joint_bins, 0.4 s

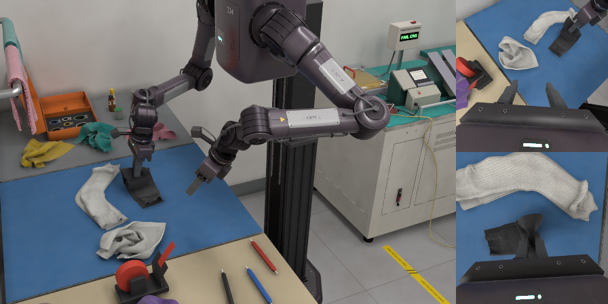R joints 7 14 -31 95 -48 -84 79, 430 -86 847, 21 -9 -97, 1 -100 9, 12. L joints -40 45 24 132 -63 -20 47, 343 250 976, 40 -40 -82, -71 -71 0, 59. Torso joints 853. Base. Camera 734 1334 1744, -36 -79 -50, -91 41 -1

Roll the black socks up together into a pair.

157 123 77 106 143 92 138 19 128 128 128 128 128 128 128 137 128 128 128 128
